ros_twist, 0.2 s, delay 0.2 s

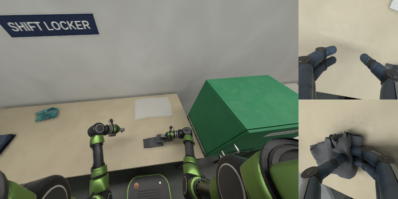R 433 -155 827, 9 52 -85, -14 -84 -53, 7, tips 0 -11 141, 12 12 144, -12 14 144. L 472 218 952, 26 1 -97, 20 -98 5, 45, tips 0 32 146, 12 -30 147, -12 -31 147. Base. Head -5 48. Camera 111 -7 1732, 67 -6 -74, -9 -100 0

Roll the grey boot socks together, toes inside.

right_twist: {linear: {x: 0.002, y: 0.005, z: -0.001}, angular: {x: 0.17, y: 0.01, z: 0.00}}
right_gripper: {position: 0.024}
right_thumb: {thumb_x: 0.000, thumb_y: -0.017, thumb_z: 0.006}
right_index: {index_x: 0.000, index_y: 0.014, index_z: 0.004}
right_middle: {middle_x: 0.000, middle_y: 0.012, middle_z: 0.003}
left_twist: {linear: {x: 0.000, y: 0.000, z: 0.000}, angular: {x: 0.00, y: 0.00, z: 0.00}}
left_gripper: {position: 0.045}
left_thumb: {thumb_x: 0.000, thumb_y: 0.000, thumb_z: 0.000}
left_index: {index_x: 0.000, index_y: 0.000, index_z: 0.000}
left_middle: {middle_x: 0.000, middle_y: 0.000, middle_z: 0.000}
cmd_vel: {linear: {x: 0.000, y: 0.000}, angular: {z: 0.00}}
head: {pan: 0.00, tilt: 0.00}
